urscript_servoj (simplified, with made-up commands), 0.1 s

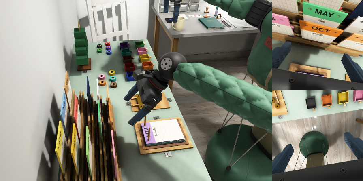R joints 107 52 -78 120 -68 106 -108, 608 -206 314, 0 0 -100, 0 -100 0, 110. L joints 99 48 -96 107 -119 67 -118, 887 199 153, 64 -5 -77, -8 -100 0, 110. Torso joints 524. Camera 1006 752 684, -19 -76 -62, -97 24 1
right: servoj([1.8620, 0.9081, -1.3643, 2.0858, -1.1945, 1.8500, -1.8917])
right: rq_move(0)
left: servoj([1.7269, 0.8348, -1.6674, 1.8718, -2.0731, 1.1781, -2.0573])
left: rq_move(0)
set_torso([0.524])

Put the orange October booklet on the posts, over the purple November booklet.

left: servoj([1.6993, 0.8497, -1.6629, 1.8985, -2.2696, 1.1055, -1.9698])
